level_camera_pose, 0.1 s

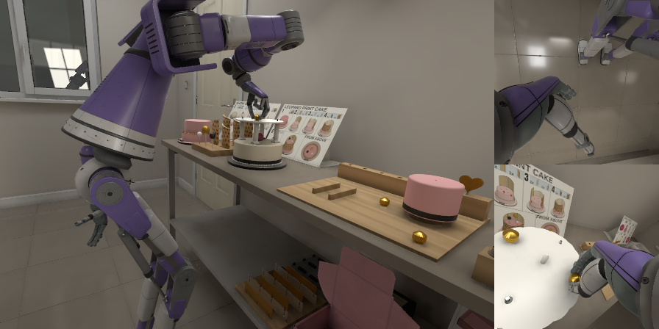R 44 64 1104, 0 100 1, 99 0 -16, 16, tips 15 32 124, 24 63 125, 6 63 125, -10 43 56. L -600 546 941, -22 40 -89, -25 -90 -35, 96, tips 15 12 123, 21 -106 124, 4 -106 125, -13 -107 122. Base. Camera 1079, 1 24 97, 100 -6 0
R511516526500600501599500484016t500500500i500500500m500500500r500500500 L350636485478540411475410465096t500500500i500500500m500500500r500500500 B500500500

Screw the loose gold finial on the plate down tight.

R511516526500600500580500440001t503519494i499490497m500492497r500501500
